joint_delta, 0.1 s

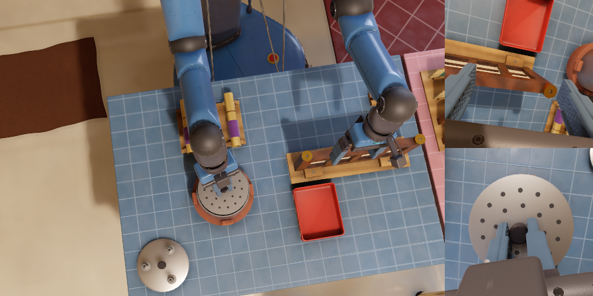R joints 18 11 110 5 -100 -13, 541 -340 179, 37 -2 -93, -5 -100 0, 21. L joints -20 39 82 12 -107 -171, 632 -32 266, 16 -28 -95, -29 -93 22, 94. Torso joints 738. Camera 697 -427 1485, -18 10 -98, 47 88 0

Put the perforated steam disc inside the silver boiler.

R500493487500521498479
